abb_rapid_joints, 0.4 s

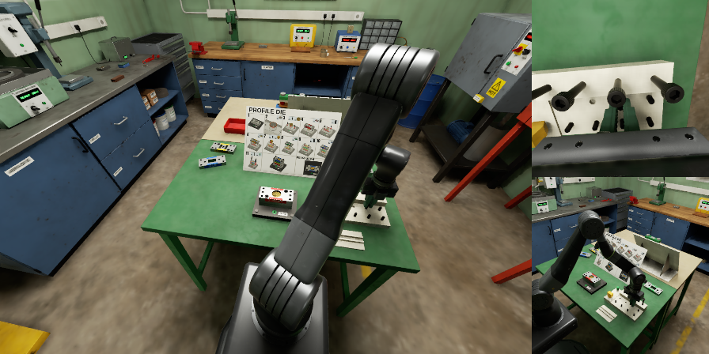R joints 28 45 89 0 47 -29, 465 -291 908, -1 0 -100, 2 -100 0, 8. Torso joints 493. Base. Camera -88 13 1538, 70 13 -70, 18 -98 0
MoveAbsJ [28.1,44.6,88.6,-0.1,47.2,-29.3], vmax, fine, tool0;
g_MoveTo 8.4;
Set_torso [493.4];
Set_base [0.0,0.0,0.0];

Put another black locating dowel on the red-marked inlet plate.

MoveAbsJ [21.2,35.3,94.8,0.0,50.4,-22.5], vmax, fine, tool0;
g_MoveTo 0.3;
Set_base [0.1,0.1,0.0];
